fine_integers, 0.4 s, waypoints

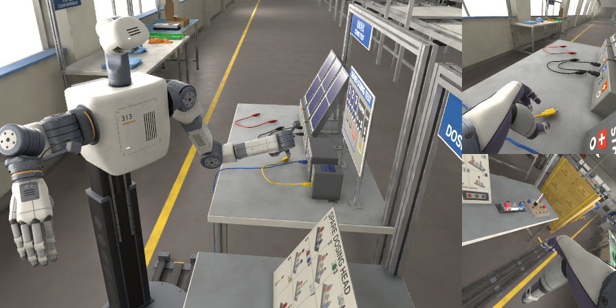R 363 -422 325, 0 0 -100, 91 -42 0, 96, tips 15 -12 123, 21 106 124, 4 106 125, -13 107 122, -28 104 102. L 219 717 58, 4 61 -79, 100 -7 0, 27, tips 15 -18 124, 15 -76 125, 6 -44 74, -10 -40 66, -21 -39 59. Base. Camera 1084 -648 863, -59 67 -45, 75 66 0
36339,-42190,32495,-26458,-16900,-6,9600,1495,-1204,12306,2111,10565,12424,395,10633,12532,-1254,10669,12163,-2810,10438,10222,21891,71651,5808,-19192,-17802,-6510,2655,1527,-1807,12447,1528,-7560,12530,623,-4363,7408,-989,-4033,6579,-2109,-3913,5934,0,0,0

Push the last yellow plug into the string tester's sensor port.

36326,-42209,32526,-26458,-16901,-13,9600,1492,-1200,12307,2112,10562,12425,393,10631,12533,-1256,10666,12164,-2811,10436,10223,21215,73788,4085,-19397,-17553,-6655,1988,1533,-2445,12450,1532,-6895,12533,611,-4395,7369,-1009,-4012,6547,-2161,-3912,5955,0,2,1
